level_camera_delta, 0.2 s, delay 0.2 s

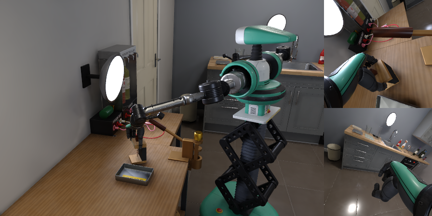R 618 520 2158, -2 94 35, 60 -27 75, 12, tips 17 28 106, 17 66 107, 7 43 74, -10 40 66, -21 39 59. L -103 616 1108, 0 100 0, 26 0 -96, 67, tips 17 -7 125, 21 -90 128, 4 -88 125, -12 -88 121, -28 -90 109. Base. Camera 720, 1 37 93, 100 -2 0

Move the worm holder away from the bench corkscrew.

R501500500500500500501t500500500i500500500m500500499r500500500l500500500 L493483541500500500486t499474497i500505501m501516497r500503500l500500500 B500500500
